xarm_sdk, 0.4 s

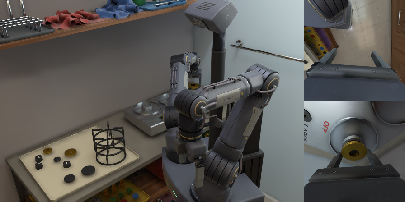R -286 -787 937, -17 -30 -94, 86 -51 0, 78. L 216 305 1169, 0 0 -100, 0 100 0, 110. Base. Camera 531 1015 1781, -25 -86 -44, -95 30 -5
right.set_servo_cartesian([-286.2, -786.7, 937.1, 179.8, 20.2, 59.4])
right.set_gripper_position(604)
left.set_servo_cartesian([216.4, 305.5, 1168.9, 180.0, 0.0, 180.0])
left.set_gripper_position(850)
base.move(0.0, 0.0, 0.0)

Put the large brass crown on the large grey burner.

right.set_servo_cartesian([-286.4, -786.3, 928.1, 179.8, 20.2, 59.4])
right.set_gripper_position(526)
left.set_servo_cartesian([216.2, 305.5, 1169.0, 179.9, 0.0, 180.0])
base.move(0.1, 0.0, 0.0)
